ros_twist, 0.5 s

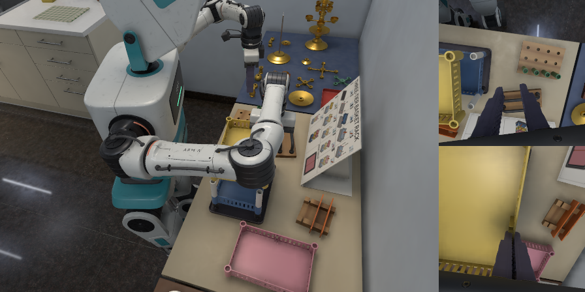R 419 -77 249, -4 -21 -98, 98 -20 1, 2. L 369 220 323, 0 1 -100, 0 100 1, 30. Base. Camera 316 -692 969, -6 68 -73, 100 3 -5

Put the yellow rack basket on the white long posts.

right_twist: {linear: {x: -0.005, y: 0.016, z: -0.008}, angular: {x: 0.01, y: 0.00, z: -0.13}}
right_gripper: {position: 0.000}
left_twist: {linear: {x: 0.000, y: 0.000, z: 0.000}, angular: {x: 0.00, y: 0.00, z: 0.00}}
left_gripper: {position: 0.030}
cmd_vel: {linear: {x: 0.000, y: 0.000}, angular: {z: 0.000}}
